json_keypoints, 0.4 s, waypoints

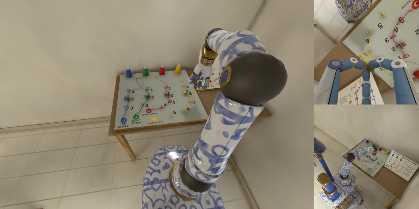R 472 -143 985, 0 0 -100, 94 33 0, 10, tips 0 -12 131, 12 6 133, -12 6 132. Base. Head -6 51. Camera 15 142 1426, 62 -7 -78, -11 -99 0
{"arm": {"points": [472.2, -143.0, 1104.8, 457.6, -148.4, 984.9, 485.8, -138.5, 984.8], "thumb": [0.0, -11.8, 131.3], "index": [12.2, 6.5, 132.6], "middle": [-11.8, 5.8, 131.8]}, "base": [0.0, 0.0, 0.000], "head": [-0.113, 0.897]}

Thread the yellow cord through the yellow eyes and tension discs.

{"arm": {"points": [472.4, -142.8, 1104.1, 459.1, -147.8, 984.1, 484.8, -138.8, 984.0], "thumb": [0.0, -11.7, 131.3], "index": [9.9, 5.7, 131.3], "middle": [-9.8, 6.2, 131.1]}, "base": [-0.1, 0.1, 0.000], "head": [-0.111, 0.897]}
